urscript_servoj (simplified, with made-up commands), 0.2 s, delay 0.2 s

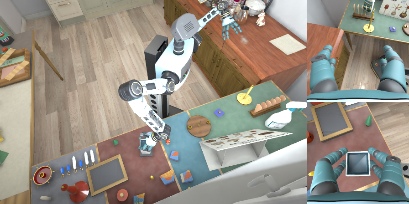R joints 29 138 -76 136 83 -75 -109, 57 -541 142, -56 -30 -77, -47 88 0, 46, tips 19 -31 131, 19 31 131, -19 34 131, -19 -34 131. L joints -38 49 88 120 -71 102 -118, 299 465 329, 62 -36 -70, -50 -87 0, 112, tips 19 66 131, 19 -66 131, -19 -66 131, -19 66 131. Torso joints 738. Base. Camera 367 -823 1233, -30 45 -84, 88 47 -7
right: servoj([0.5047, 2.4056, -1.3244, 2.3697, 1.4412, -1.3125, -1.9035])
right: rq_move(151)
right: set_thumb([0.019, -0.031, 0.131])
right: set_index([0.019, 0.031, 0.131])
right: set_middle([-0.019, 0.034, 0.131])
right: set_ring([-0.019, -0.034, 0.131])
left: servoj([-0.6659, 0.8613, 1.5406, 2.1009, -1.2463, 1.7752, -2.0679])
left: rq_move(0)
left: set_thumb([0.019, 0.066, 0.131])
left: set_index([0.019, -0.066, 0.131])
left: set_middle([-0.019, -0.066, 0.131])
left: set_ring([-0.019, 0.066, 0.131])
set_torso([0.738])
set_base([0.000, 0.000, 0.0000])

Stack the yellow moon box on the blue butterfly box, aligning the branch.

right: servoj([0.5047, 2.4062, -1.3252, 2.3700, 1.4405, -1.3117, -1.9032])
right: rq_move(67)
right: set_thumb([0.019, -0.052, 0.131])
right: set_index([0.019, 0.052, 0.131])
right: set_middle([-0.019, 0.013, 0.128])
right: set_ring([-0.019, -0.013, 0.128])
set_base([0.000, 0.000, 0.0001])
